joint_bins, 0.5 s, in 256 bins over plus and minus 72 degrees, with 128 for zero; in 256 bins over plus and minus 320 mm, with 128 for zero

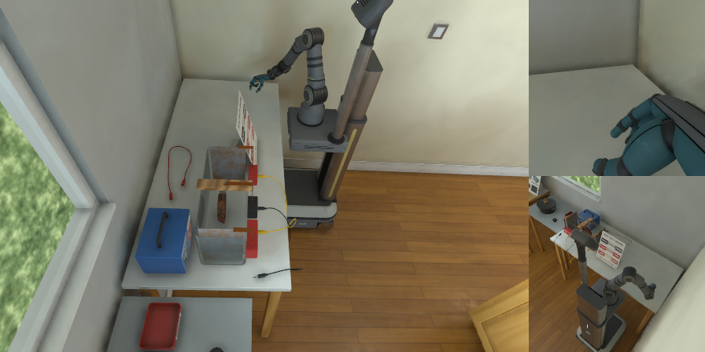R joints 66 17 5 131 -96 -51 100, 374 -202 885, 39 60 -69, 83 -55 -1, 18, tips 12 18 104, 13 60 105, 5 36 62. Torso joints 492. Base. Camera 390 1335 1906, -5 -65 -76, -100 1 7

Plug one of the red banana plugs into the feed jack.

115 137 150 121 147 141 128 56 128 128 128 128 128 128 128 128 128 128 128 128 128
